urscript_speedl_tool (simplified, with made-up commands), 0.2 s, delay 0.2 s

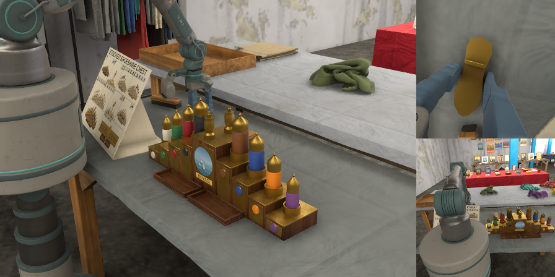R -64 606 1717, 1 100 0, -85 1 -52, 50. Base. Camera 1340, -1 38 92, 100 3 0

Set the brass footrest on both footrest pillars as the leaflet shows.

speedl(in_tool([0.048, 0.021, -0.160, 0.02, 0.01, 0.13]), a=5)
rq_move(142)
set_base([0.000, 0.000, 0.00])
